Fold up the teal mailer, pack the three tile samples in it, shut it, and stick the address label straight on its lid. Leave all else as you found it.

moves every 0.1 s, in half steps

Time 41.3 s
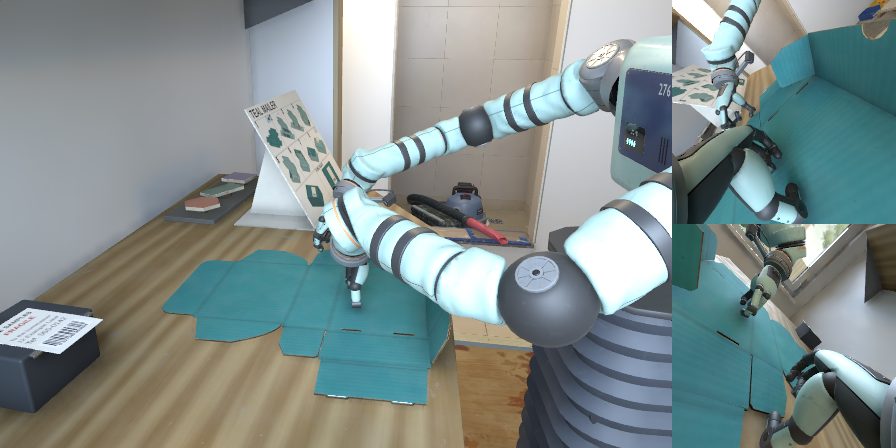C520 R494603479482595476444470423027t512511591i513566592m506536563e578549534 L507605435500600499503499400022t513485589i514438589m505463561e549560354

R499500489t505503500
R499498489
hold
R499498489t506505499
hold
R499496489
Rt506506498
R499494489t507506498
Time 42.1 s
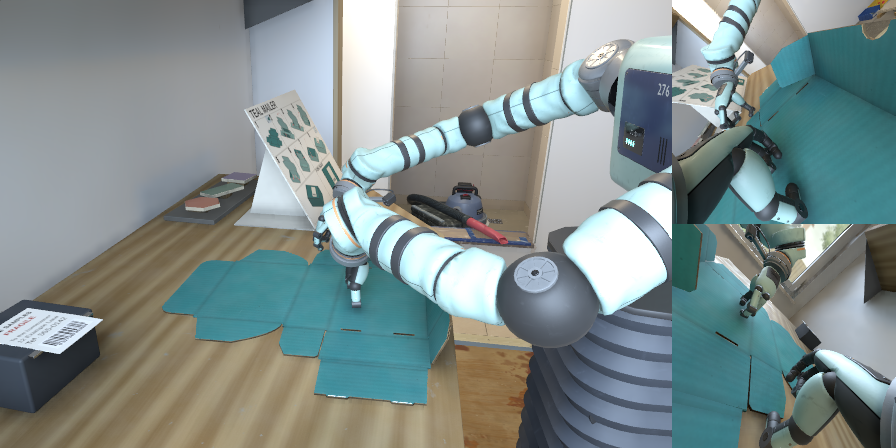C520 R494603479482595476444470423027t512511591i513566592m506536563e578549534 L507605435500600499503499400022t513485589i514438589m505463561e549560354

Rt507507498
R498494486
R498494486t507506497
R498494486t507507497
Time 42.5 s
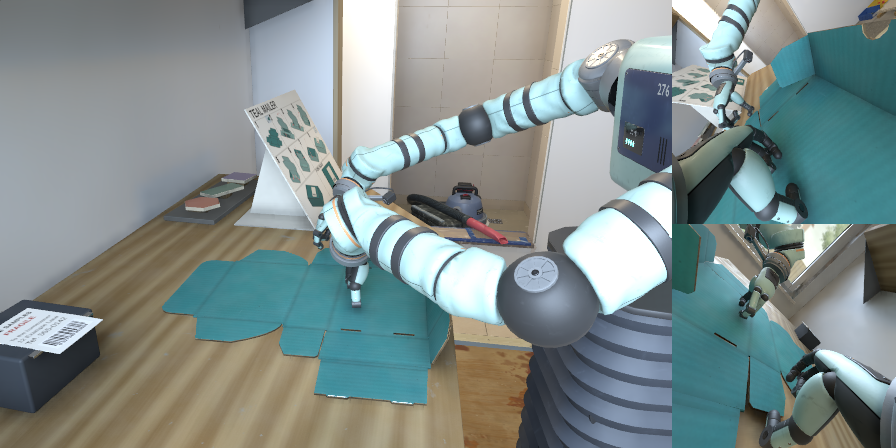C520 R494602479482595476444470423026t513512591i513566592m506536563e578549534 L507605435500600499503499400022t513485589i514438589m505463561e549560353

R498492486
R498492483t507506497
R499492482e494492498
R499492482e494492498
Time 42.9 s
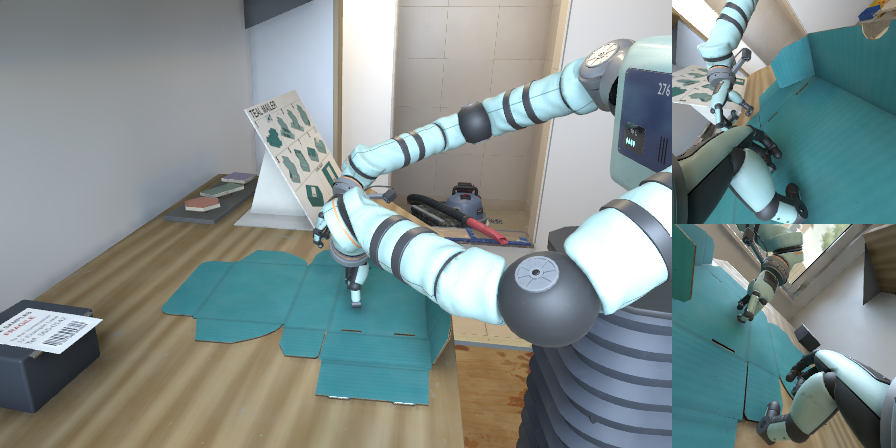C520 R494600477482595475444469423020t519518588i513566592m506536563e578547534 L507605434500600500503500400023t513485589i514437590m505463561e549560354

R496492495t498498501e497494500
R498492499t495495502
R500494500t494495502
hold
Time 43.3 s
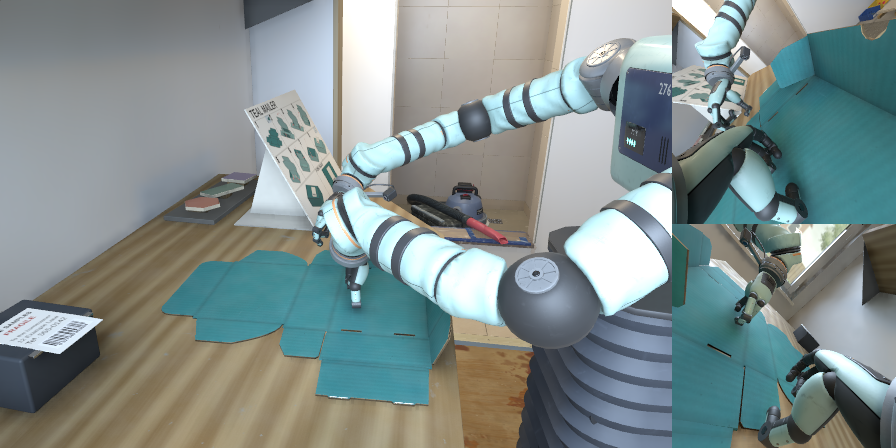C520 R494599477482595475444469423024t514514590i513566592m506536563e577546535 L507605434500600500503500400022t513485589i514437589m505463561e549560354

hold
R499502512500498500500
R500508520
R501510518
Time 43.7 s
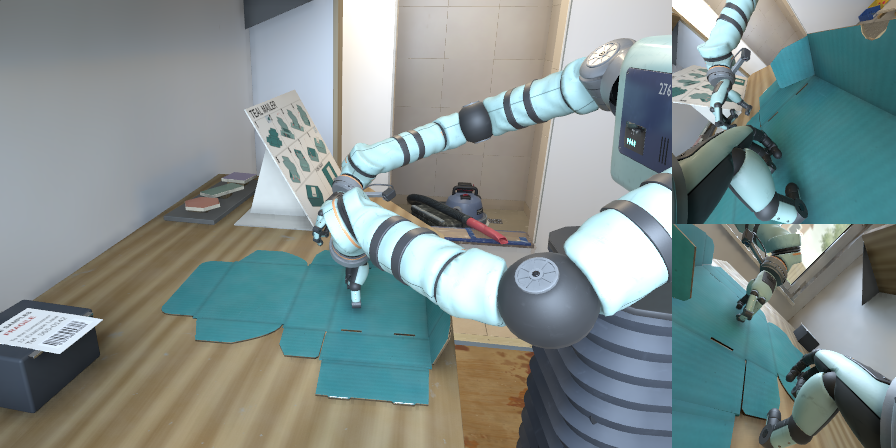C520 R494600479482595475444469423025t513513590i513566592m506536563e578547535 L507605434500600500503500400022t513485589i514437589m505463561e549560354

R501512511
R499508504
hold
hold
hold
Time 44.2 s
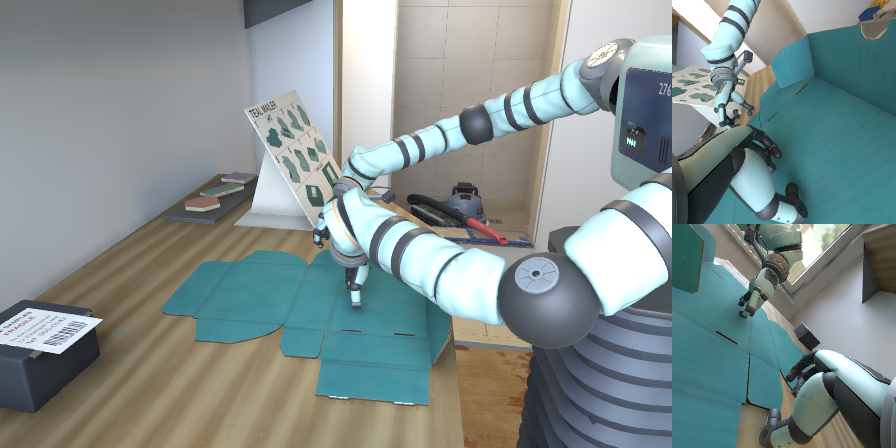C520 R494602480482595475444469423025t513513590i513566592m506536563e579549534 L507605434500600500503500400022t513485589i514437589m505463561e549560354

R498508499
R498516496
R499512492
R500508490t501500500
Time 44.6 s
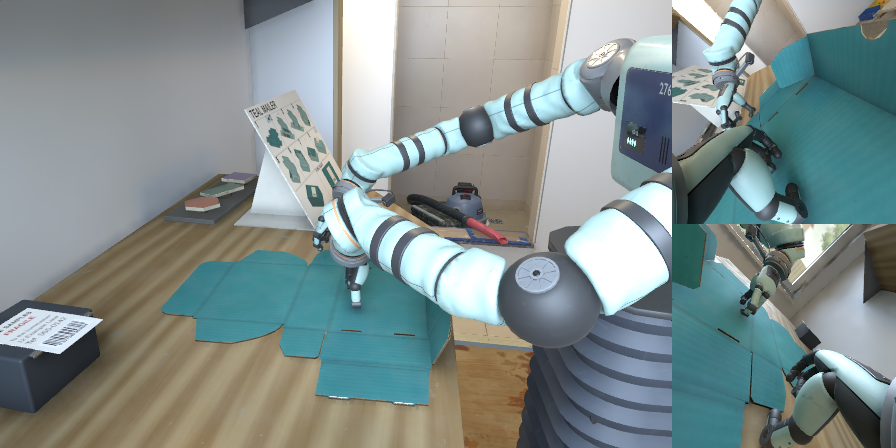C520 R494603480482595475444469423025t512513590i513566592m506536563e578549534 L507605434500600500503500400022t513485589i514437589m505463561e549560354

R497506488
R497506485
hold
Rt503501500
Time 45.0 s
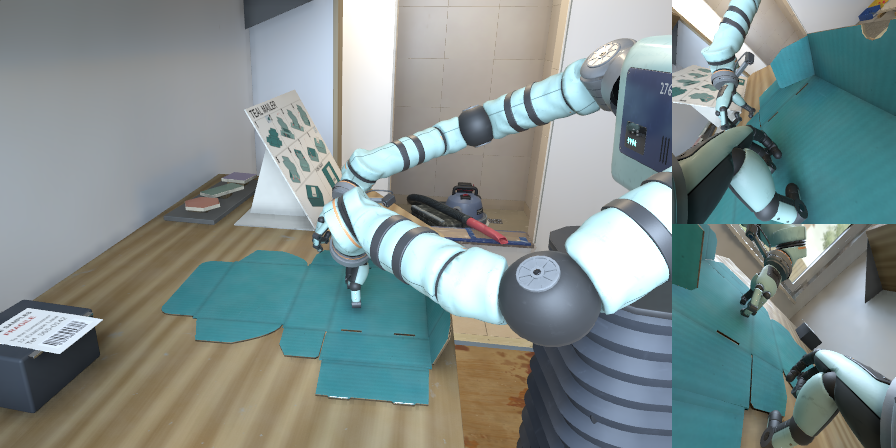C520 R494603479482595476444470423026t512512590i513566592m506536563e578549533 L507605434500600500503500400023t513485590i514437590m505463561e549560354

hold
Rt504501500
hold
R499508489
R498508486t504502500
R498504486t505502500
R498502486
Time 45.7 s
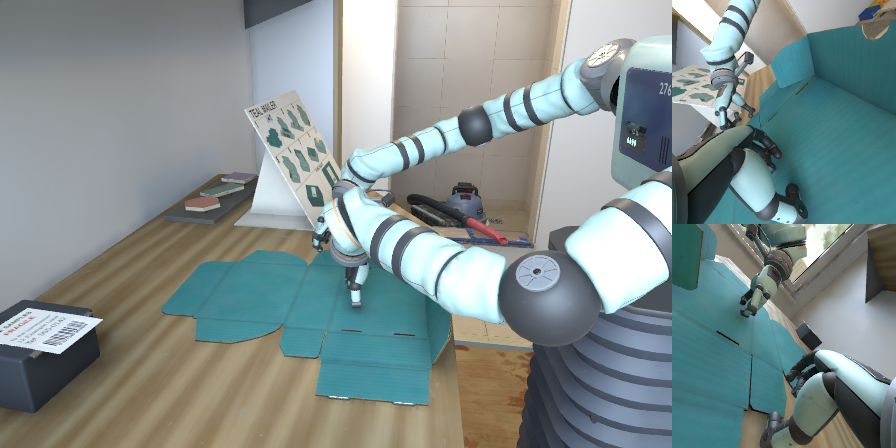C520 R494603478482595476444470423027t512511591i513566592m506536563e577549533 L507605435500600499503499400023t513486590i514437590m505463561e549560354

R497500488t506503500
hold
R500500487t506505499
hold
R500498487t506506499
hold
R500498487t507507498
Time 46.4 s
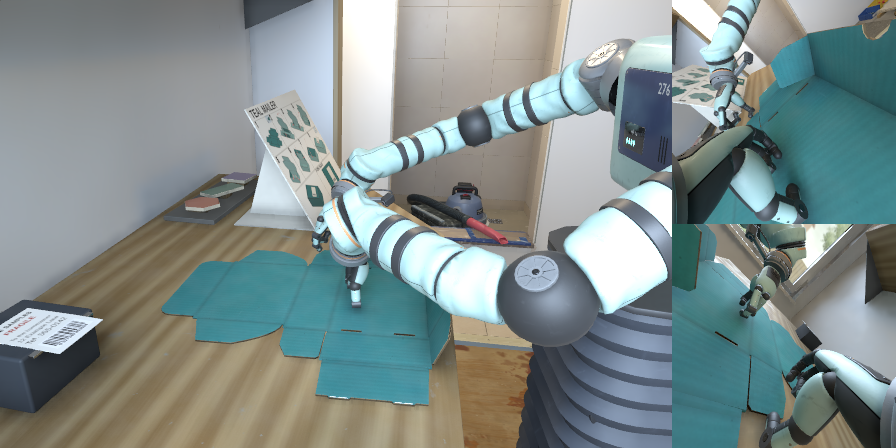C520 R494603478482595475445470422028t512510591i513566592m506536563e577549533 L507605435500600499503499400023t513486590i514437590m505463561e549560354

R500496487
Rt507508497
hold
R498496486
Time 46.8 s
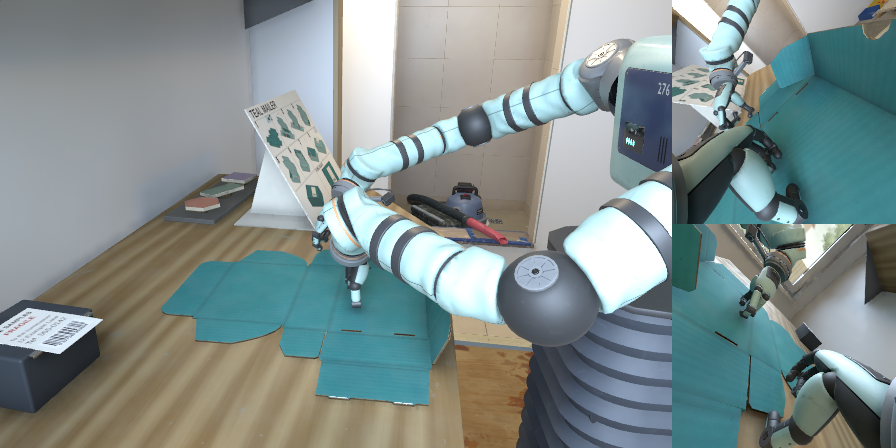C520 R494602478482595475445469422027t512511591i513566592m506536563e578549533 L507605435500600499503499400023t513486590i514437590m505463561e549560354

R499494484t507507497
R499494484
R499494484t507507496
R498494483
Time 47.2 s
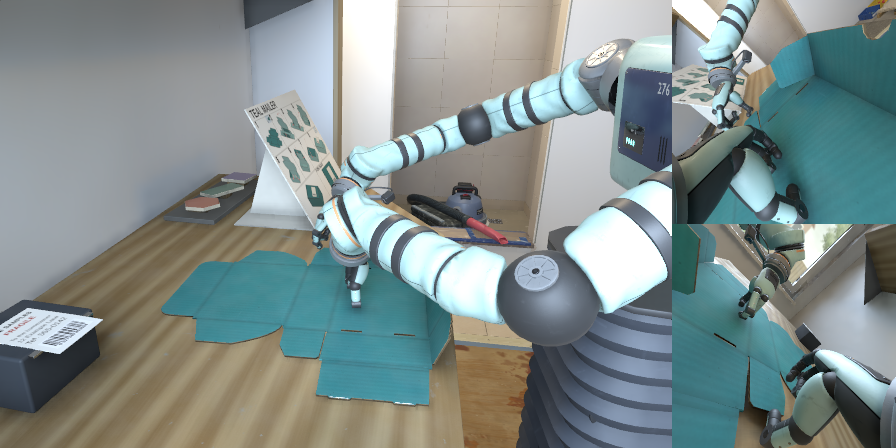C520 R494601479482595475445469422025t513513591i513566592m506536563e578548534 L507605435500600499503499400023t513486590i514437590m505463561e549560353

R499494482
R499494492t501500500
R498492499t496495503
R500492500t495495503
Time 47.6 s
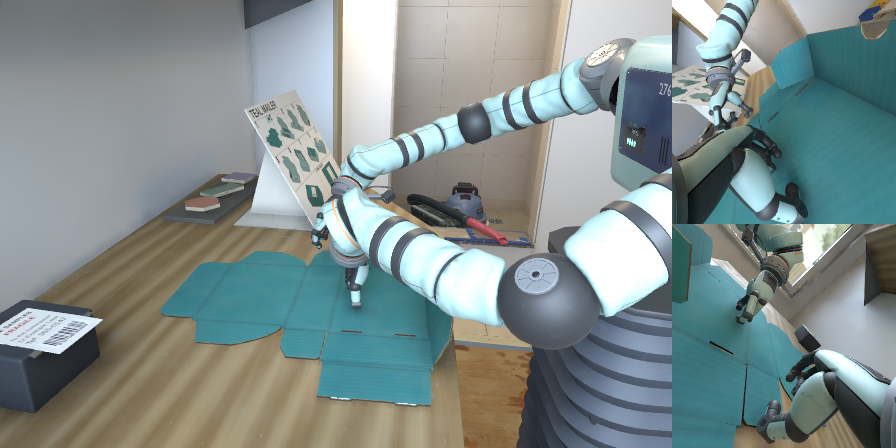C520 R494600476482595475445469423021t517517589i513566592m506536563e577548533 L507605434500600500503500400023t513485589i514436590m505463561e549560354

R500492500t496496502
R498494499
Rt499499500
hold
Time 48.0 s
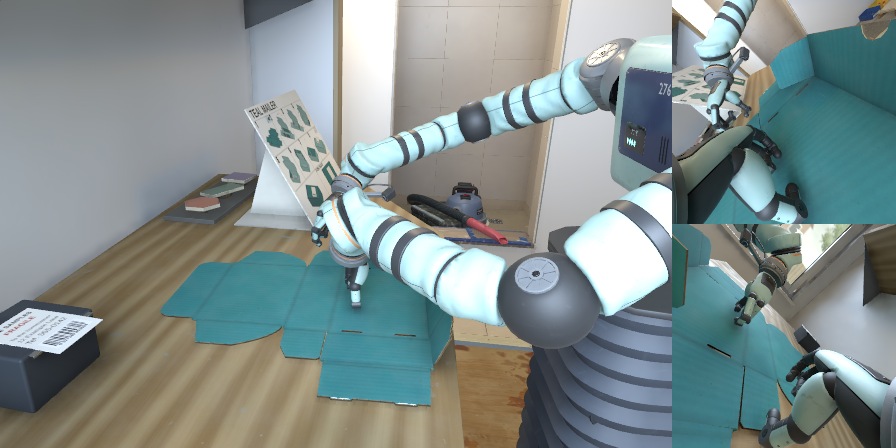C520 R494599476482595475444469423025t513513591i513566592m506536563e577547534 L507605434500600500503500400023t513485589i514436590m505463561e549560354

hold
R500504510500498500500
R501508521
R501510518
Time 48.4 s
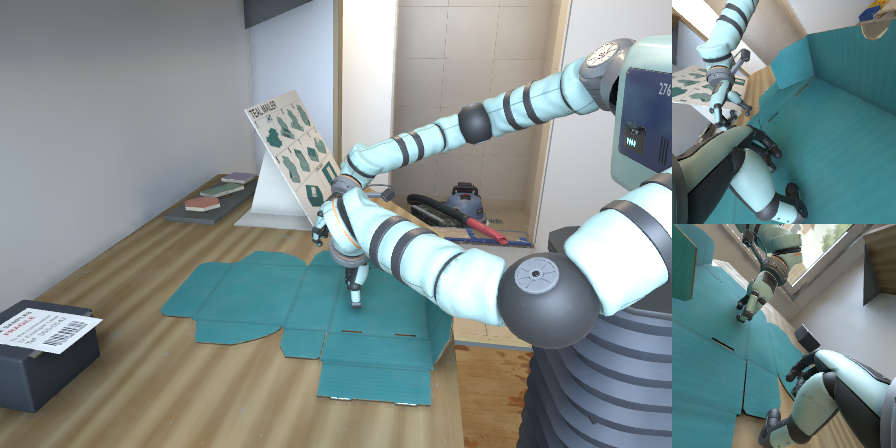C520 R494600478482595475445469422025t513513590i513566592m506536563e578548534 L507605434500600500503500400023t513485589i514436590m505463561e549560354

R499512512
hold
hold
hold
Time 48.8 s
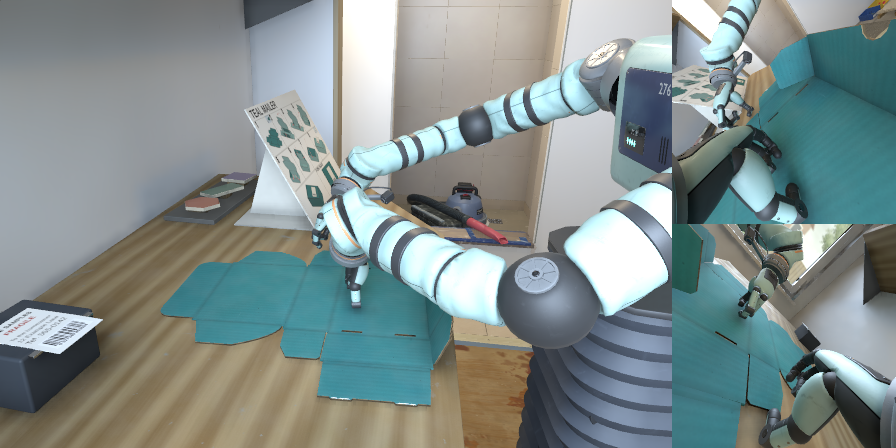C520 R494602479482595475445469422025t513513590i513566592m506536563e578549534 L507605434500600500503500400023t513485589i514436590m505463561e549560354

R500508500
R500518497
R499512492
R499508489
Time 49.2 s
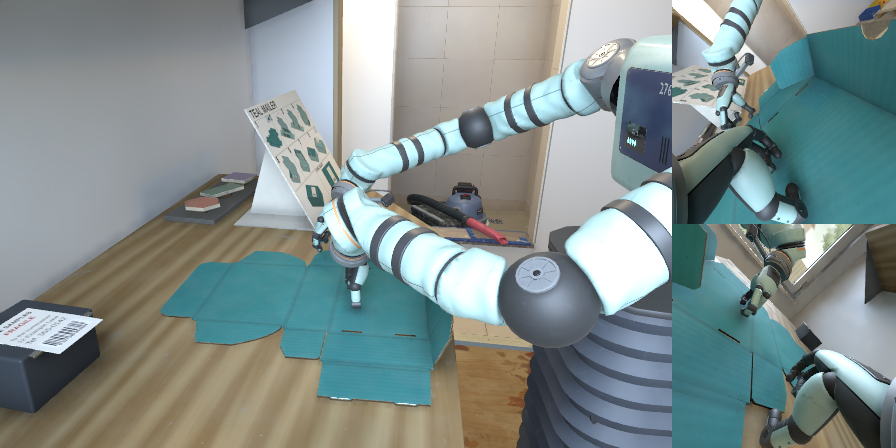C520 R494603479482595475445469422025t513513590i513566592m506536563e578550533 L507605434500600500503500400023t513485589i514436590m505463561e549560354

R497508488
R498506486e494500495
Re494500495
R497508490
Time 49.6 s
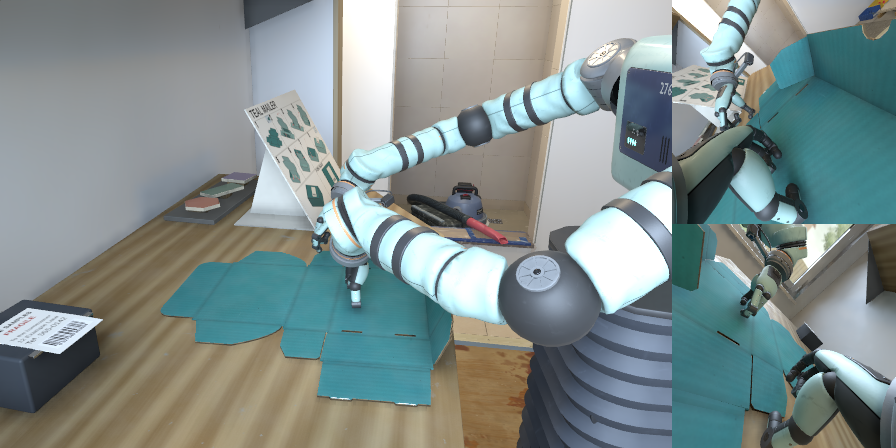C520 R494603478482595476445470422026t511512591i513566592m506536563e577549533 L507605434500600500503500400023t513486590i514437590m505463561e549560354

Rt503501500
Rt503502500
Rt504502500
R499508489
R498508486
R498504486
R498502486t505503500
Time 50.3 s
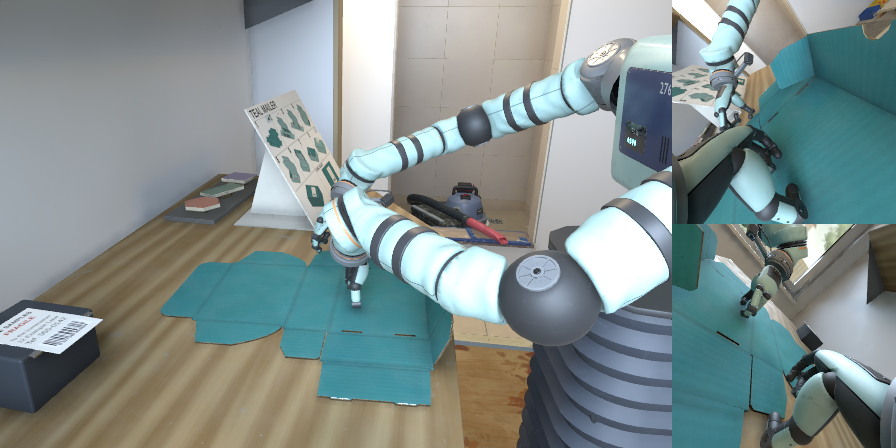C520 R493603478482595476445470422027t511511591i513566592m506536563e577549532 L507605435500600499503499400023t513486590i514437590m505463561e549560354

R497500488t506504499
R499500489497500500500t506505499
R500500487
Rt506506499
R500498487t506506498
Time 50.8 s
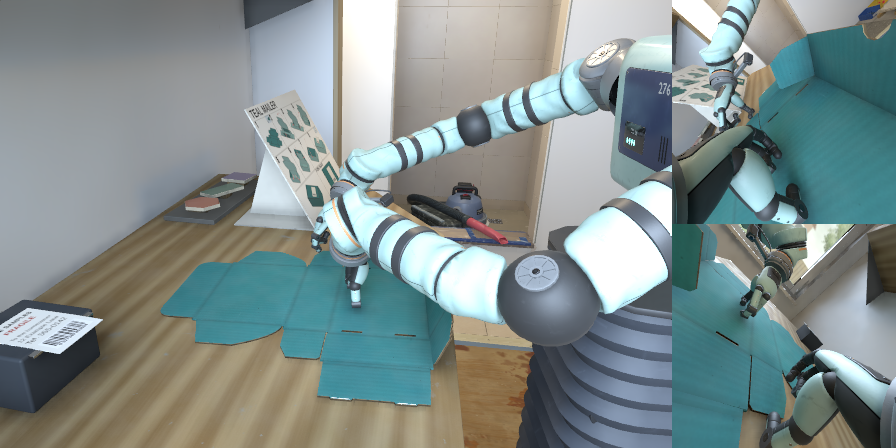C520 R493603478482595475446470422027t512511591i513566592m506536563e577549532 L507605435500600499503499400023t513486590i514437590m505463561e549560354

Rt506507498
R498498486
R498496486t507507497
hold
R499496484t507507497
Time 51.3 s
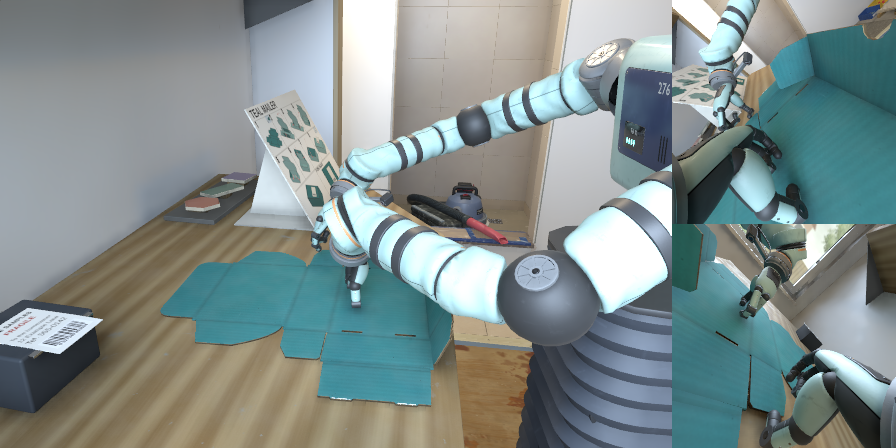C520 R493602478482595475446469422026t513512591i513566592m506536563e577549533 L507605435500600499503499400023t513486590i514437590m505463561e549560354

R499496484t507507497
R498496483
R499494482t508506497
R499494482
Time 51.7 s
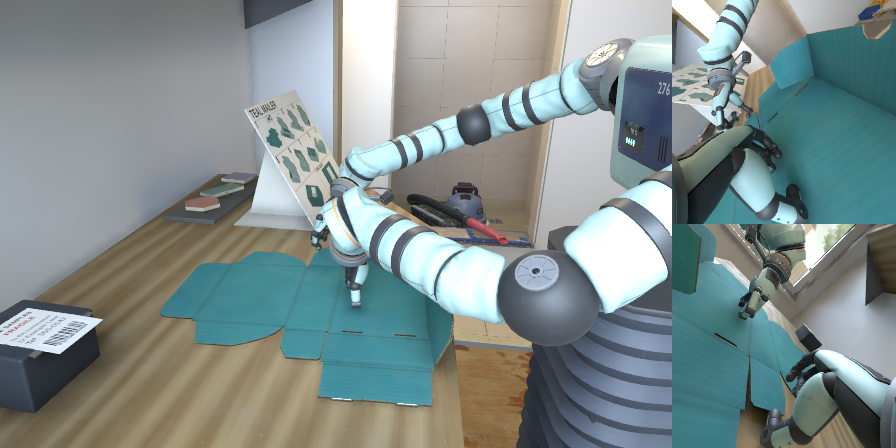C520 R493602478482595475446469422025t513513591i513566592m506536563e577548533 L507605434500600499503499400023t513486590i514437590m505463561e549560353

R499494482t508506497
R499494482
R499494482
R500494480t507505497
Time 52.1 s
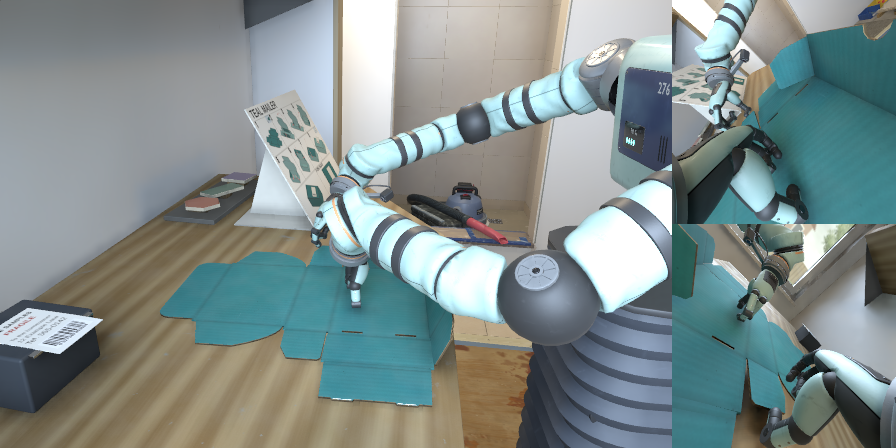C520 R493600478482595475446469422024t513514590i513566592m506536563e577547533 L507605434499600499503499400024t513487590i514437590m505463561e549560353

R499492479
R499492479
Rt507503498
hold
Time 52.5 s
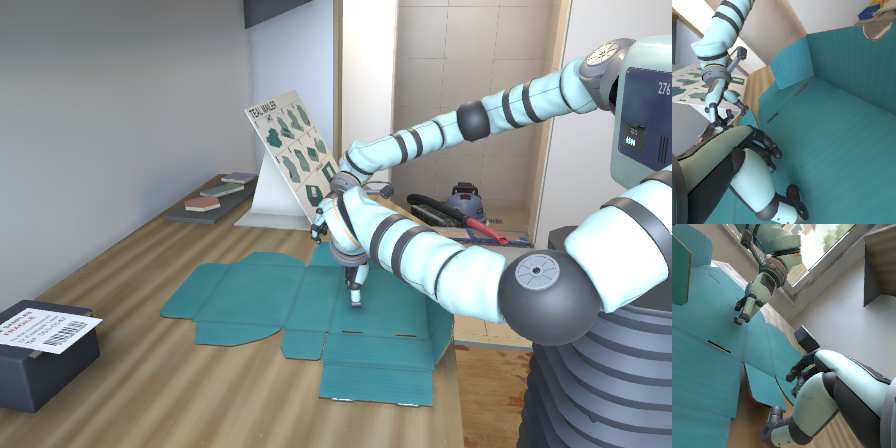C520 R493598477482595475446469422023t513516589i513566592m506536563e576546534 L507605434499600499503499400024t513487590i514437590m505463561e549560353

Rt506502499
Rt505501499
hold
R497498478t505501500
R495492474498500499500
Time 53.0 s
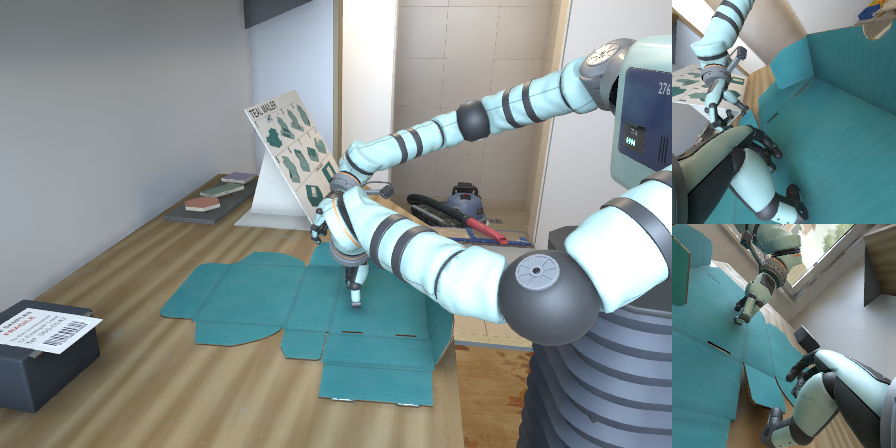C520 R493598477482595475446469422024t512515589i513566592m506536563e576546534 L507605434499600499503499400024t513487590i514437590m505463561e549560353

R496490472t506501500
R497490475t506502499
R497490475
R498490473
